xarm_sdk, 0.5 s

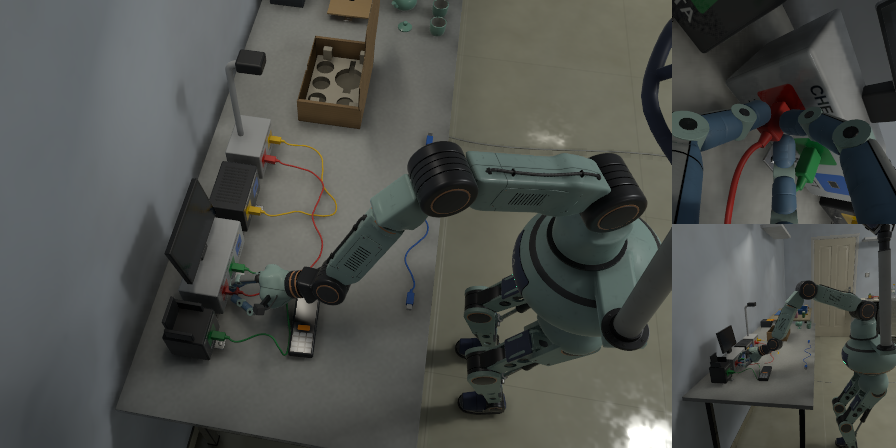R 717 143 63, 88 -8 -46, 16 -87 46, 13, tips 0 -20 145, 4 3 144, -16 10 146. Base. Camera 446 743 1338, 4 -53 -85, -100 -9 1
arm.set_servo_cartesian([717.4, 143.2, 62.9, 135.2, -49.4, 47.6])
arm.set_gripper_position(78)
arm.move_thumb(0.0, -19.8, 145.5)
arm.move_index(4.3, 2.6, 144.3)
arm.move_middle(-16.3, 9.5, 145.7)
base.move(0.0, 0.0, 0.0)

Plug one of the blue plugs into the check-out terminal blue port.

arm.set_servo_cartesian([678.2, 141.7, 82.0, 135.7, -49.0, 49.7])
arm.set_gripper_position(173)
arm.move_thumb(0.0, -21.7, 146.5)
arm.move_index(19.7, 11.6, 146.7)
arm.move_middle(-19.2, 11.5, 146.7)
base.move(0.1, 0.0, 0.0)
